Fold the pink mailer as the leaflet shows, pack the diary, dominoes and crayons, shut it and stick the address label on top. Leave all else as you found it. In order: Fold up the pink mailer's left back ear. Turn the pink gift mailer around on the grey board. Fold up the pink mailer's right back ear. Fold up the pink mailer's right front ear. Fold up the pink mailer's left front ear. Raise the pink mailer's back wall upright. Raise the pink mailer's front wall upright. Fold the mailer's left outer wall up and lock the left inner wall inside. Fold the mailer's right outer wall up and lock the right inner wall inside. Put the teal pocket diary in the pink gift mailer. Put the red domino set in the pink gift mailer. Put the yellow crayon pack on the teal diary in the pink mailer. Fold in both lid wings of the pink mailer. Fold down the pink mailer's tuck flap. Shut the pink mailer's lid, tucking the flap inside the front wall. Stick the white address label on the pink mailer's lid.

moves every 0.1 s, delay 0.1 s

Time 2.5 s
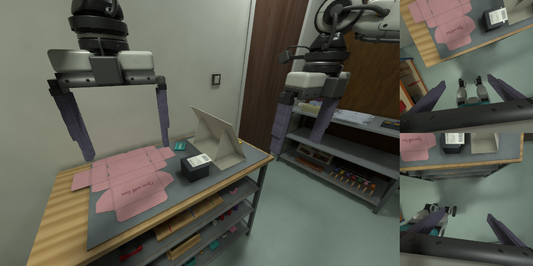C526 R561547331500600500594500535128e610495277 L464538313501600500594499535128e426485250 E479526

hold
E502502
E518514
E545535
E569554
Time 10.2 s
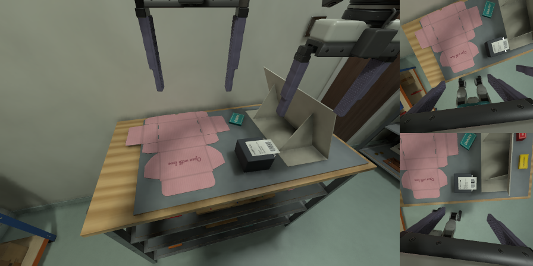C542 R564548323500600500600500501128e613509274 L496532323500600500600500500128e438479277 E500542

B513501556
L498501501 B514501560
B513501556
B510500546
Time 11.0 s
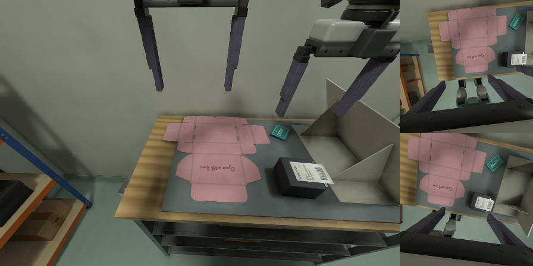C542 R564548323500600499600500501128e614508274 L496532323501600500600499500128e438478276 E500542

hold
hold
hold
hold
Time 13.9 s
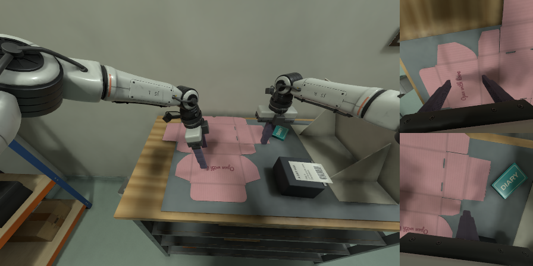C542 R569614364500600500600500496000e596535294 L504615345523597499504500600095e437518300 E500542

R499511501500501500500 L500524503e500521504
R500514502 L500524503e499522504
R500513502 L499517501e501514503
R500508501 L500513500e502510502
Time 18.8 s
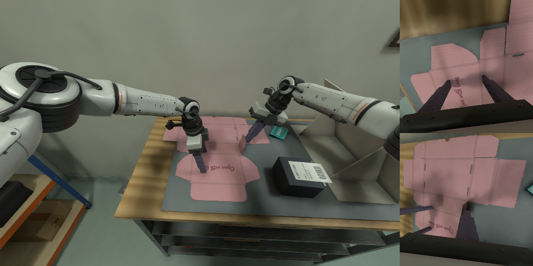C542 R549613366466594501594534496000e596542295 L504625347522598499504500600095e439527303 E500542

R477514503
R481518503
R485520503
R489520502
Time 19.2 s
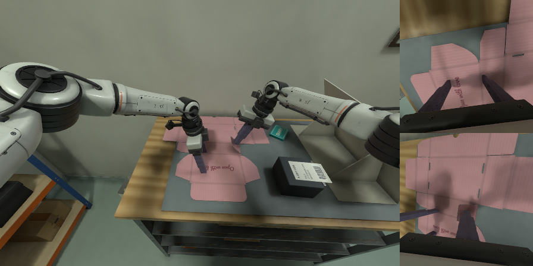C542 R539618366466594501594534496000e590544297 L504625347522598499504500600095e439527303 E500542

R493516502
R497511502
R499507502
R500503502
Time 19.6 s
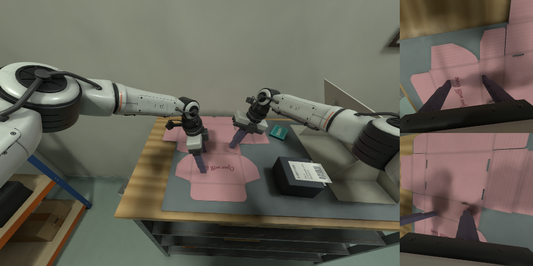C542 R535624367466594501594534496000e587547298 L504625347522598499504500600095e439527303 E500542

R501495502
R503485502
R505477501
R507475501500500499540
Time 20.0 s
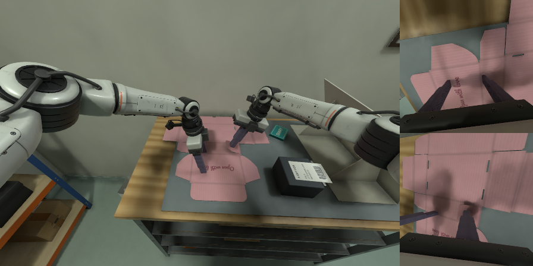C542 R536620367466594501594534496000e588546298 L504625346522598499504500600095e439527303 E500542

R508473502499500491540
R509474501498500482540
R517483501498500477540
R526494501499500478529
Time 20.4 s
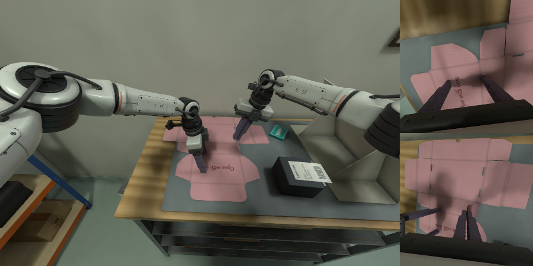C542 R539608366479598501598521496016e587537299 L504625347522598499504500600095e438527303 E500542

R519500501499500486500
R507502502
R501502502
hold
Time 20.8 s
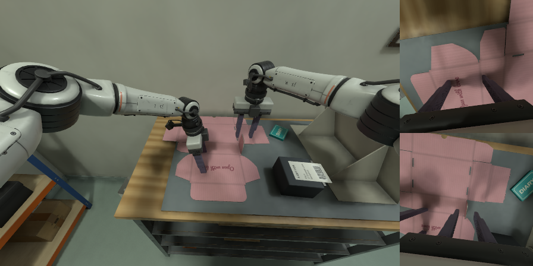C542 R546606366500600500600500496045e582533301 L504625347522598499504500600095e439527303 E500542

hold
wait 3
R501503502
hold
R500503502
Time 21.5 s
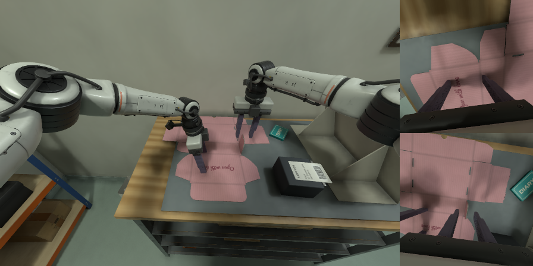C542 R546606366500600500600500496045e582533301 L504625347522598499504500600095e439527303 E500542

hold
hold
R500516502500500500485
R500529502
R500535502
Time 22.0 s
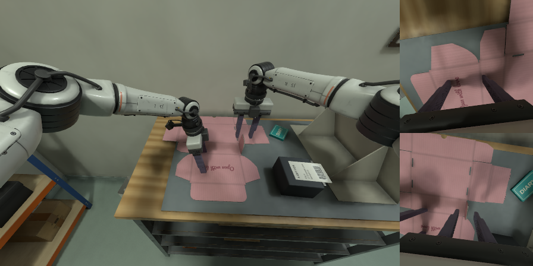C542 R546609366500600500600500496045e582534301 L504625347522598499504500600095e439527303 E500542

R500532503
R500521502
hold
hold
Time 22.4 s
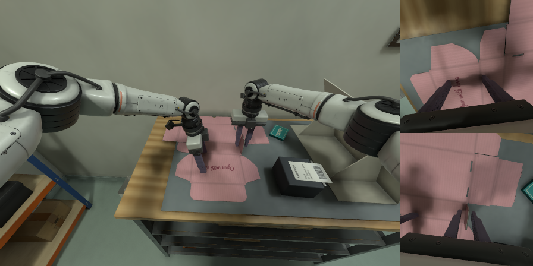C542 R546621366500600500600500496030e580540301 L504625346522598499504500600095e439527303 E500542

R500502502500500500470
R500502502
hold
hold
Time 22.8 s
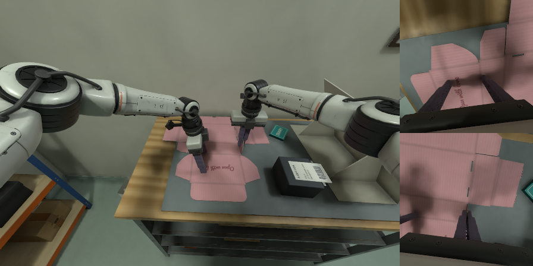C542 R546621366500600500600500496003e580540301 L504625347522598499504500600095e439527303 E500542

L499513500500500500460
L494496500500499501460
L487478499500498502460
L479466497501497503500
R500501500499500499500 L470469493500497504500
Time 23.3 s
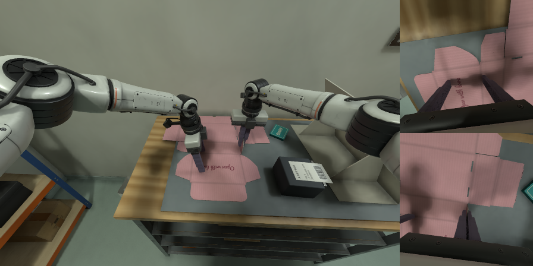C542 R546620366500600500600500496002e581540300 L501621346521598499503500600095e436523301 E500542

R500499501496500500500 L461480490499498503500
R500496502494500500500 L455487487499498503464e460487489
R500494502493500500500 L453490486499497504500e461491488
R499493501493500500500 L453491486499498504500e460495486
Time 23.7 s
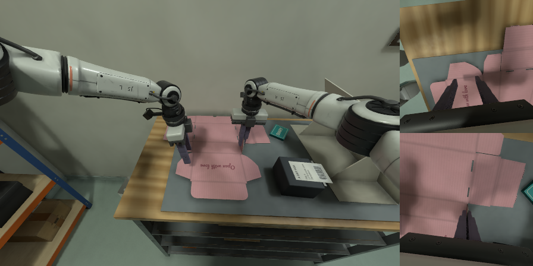C542 R546620366500600495600500496002e576541301 L485611341516599501499500600055e422513297 E500542

R499496500495500500500 L453491486499498504500e462495484
L453491486499497503500e461498481
L452490486499497503500e461501479
L452490485499498504500e464501478
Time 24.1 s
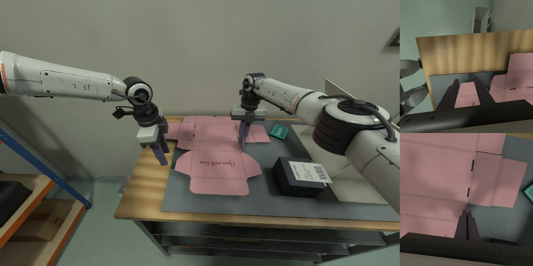C542 R546618367500599489600500496002e566541303 L465606335511599501495500600045e405510289 E500542

L453491486499498504500e465505477
L453491486499497504500e466507475
L453491486499497504500
L454491486500498504500e471508472
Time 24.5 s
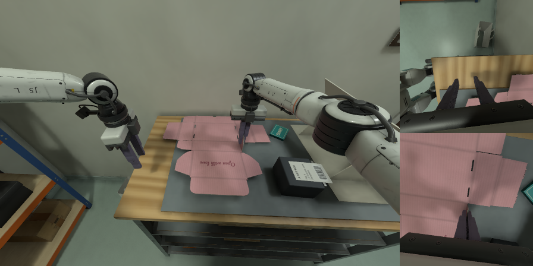C542 R546618367500599489600500496002e567541303 L444602329506600501491500600045e388513278 E500542

L458492487500498504500e474509473
L463492489499498503500
L472494492
L481497494499499502500
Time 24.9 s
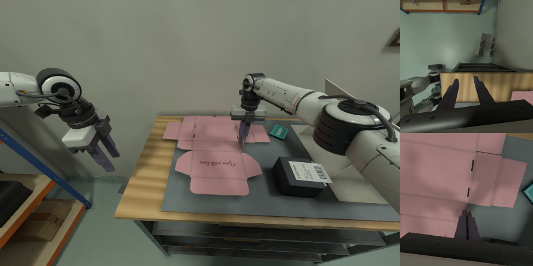C542 R546618367500599489600500496002e567541303 L425598323502600501488500599045e377516267 E500542

L491498497
hold
L500501500
hold
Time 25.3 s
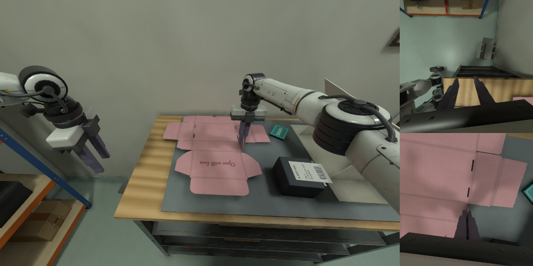C542 R546618367500599489600500496002e567541303 L420597322500600500487500599045e375516263 E500542

hold
L500500500
R500500498
R500499497
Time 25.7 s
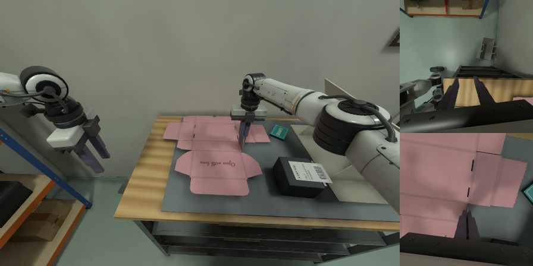C542 R546618367500599489600500496002e567541303 L420597322500600500487500599045e375516264 E500542

hold
hold
R500499499
hold
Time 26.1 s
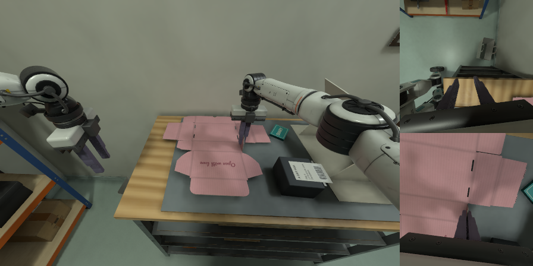C542 R546618366500599489600500496002e568541303 L420597322500600500487500599045e375516264 E500542

R500500499
R494500494499503501500
R486500486499506501500
R477500476499509500500e523492495
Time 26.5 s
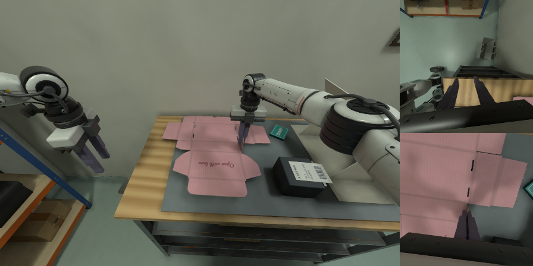C542 R544617364499599489600500493002e570541302 L420597322500600500487500599045e375516264 E500542

R471500469499512500500e522491495
R466499465499514500500e517492496
R463499465499516501500
R462501464498518501500
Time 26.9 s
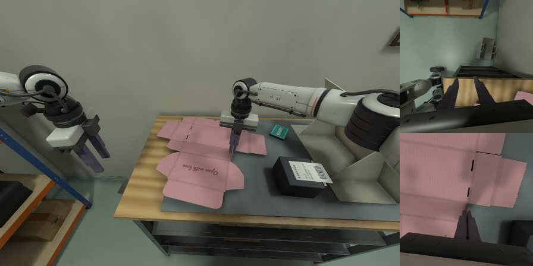C542 R531617351498599490596500474002e579537301 L420597322500600500487500599045e375516264 E500542

R462499464499520501500
R461499466499521501500
R462500469499522501500
R463500473498523500500
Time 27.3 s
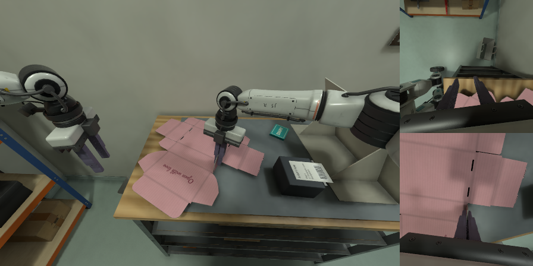C542 R515617336494599491584500446002e580535301 L420596322500600500487500599045e375516264 E500542

R465500478499523500500
R467500482499523501500
R468500484500523501500
R469500484500523501500
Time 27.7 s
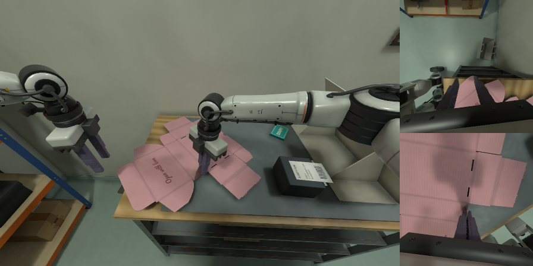C542 R500617327492599493560499420002e574534302 L420596322500600500487500599045e375516264 E500542

R470499485500523501500
R470499485499523501500
R471500485499522501500
R477502488500518499500e477494501
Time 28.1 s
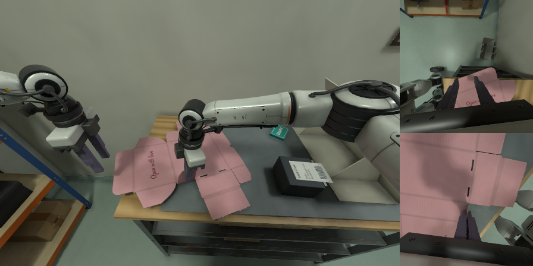C542 R487617320489599496530499404002e565533303 L420596322500600500487500599045e375516264 E500542

R483504492501513496500e475493500
R490507496502507494500e473498500
R496508498502502493500e477501499
R499505500501501495500e485502499
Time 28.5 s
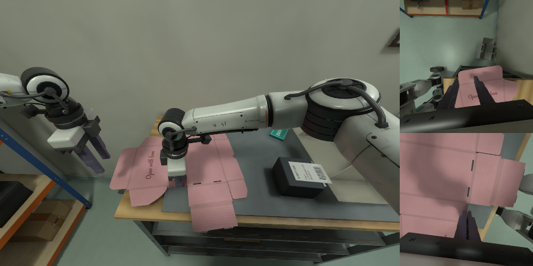C542 R480620317496600499513500401002e555532303 L420598322500600500487500599045e375517264 E500542

hold
hold
hold
hold
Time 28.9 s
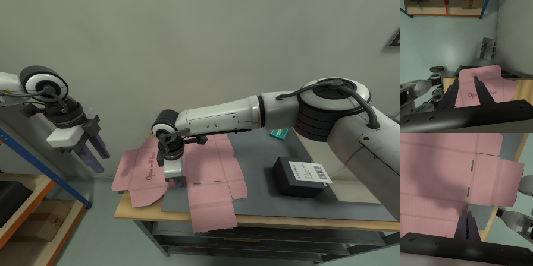C542 R480620317500600500513500401002e551532303 L420597322500600500487500599045e375516264 E500542

R500500500500500500528
hold
hold
hold
hold
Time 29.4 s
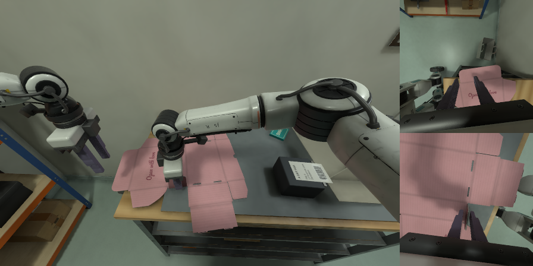C542 R480620317500600500513500401030e551532303 L420597322500600500487500599045e375516264 E500542

hold
R500498500
R500482500500501501500
R500463500500502503500
